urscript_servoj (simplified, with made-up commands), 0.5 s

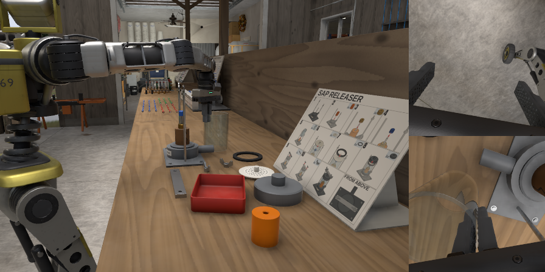R joints 94 15 -103 49 -79 83 -53, 594 -144 131, 0 0 -100, -100 7 0, 5. L joints 63 132 -61 111 109 -91 -16, 160 553 252, 0 0 -100, 0 -100 0, 110. Torso joints 451. Base. Camera -244 -986 342, 68 70 -23, 71 -70 -1
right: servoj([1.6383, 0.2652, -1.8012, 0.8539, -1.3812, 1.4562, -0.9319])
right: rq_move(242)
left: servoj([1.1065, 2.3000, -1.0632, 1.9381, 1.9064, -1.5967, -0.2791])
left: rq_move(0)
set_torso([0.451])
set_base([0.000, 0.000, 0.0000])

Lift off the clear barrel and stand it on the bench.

right: servoj([1.6379, 0.2647, -1.8010, 0.8529, -1.3814, 1.4563, -0.9324])
right: rq_move(208)
set_base([0.000, 0.000, -0.0003])
